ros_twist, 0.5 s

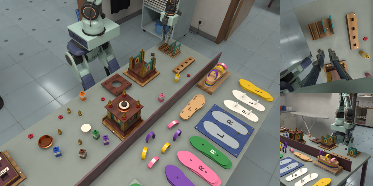R 371 328 936, -1 -1 -100, 100 0 -1, 19. Base. Camera 1030 -713 1746, -41 52 -75, 73 68 6

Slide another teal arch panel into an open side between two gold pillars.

twist: {linear: {x: 0.023, y: 0.176, z: -0.056}, angular: {x: 0.00, y: 0.00, z: 0.00}}
gripper: {position: 0.019}
cmd_vel: {linear: {x: 0.000, y: 0.000}, angular: {z: 0.000}}
